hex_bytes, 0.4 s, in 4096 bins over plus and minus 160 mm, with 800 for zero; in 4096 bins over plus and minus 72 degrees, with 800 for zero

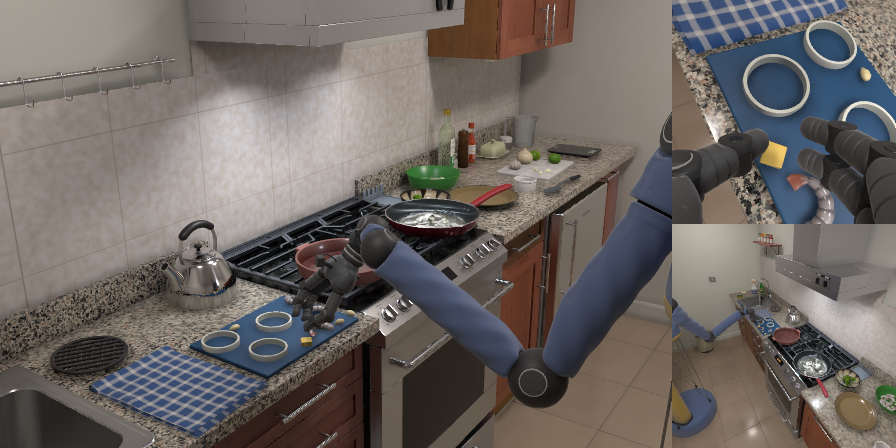R -90 787 1612, -62 78 -8, -36 -18 92, 26, tips 0 -25 176, 15 23 178, -15 23 178. Base. Camera 1780, -1 32 95, 100 3 0

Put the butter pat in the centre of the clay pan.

7217A794F800800800D31800800800800800800800800800800800800
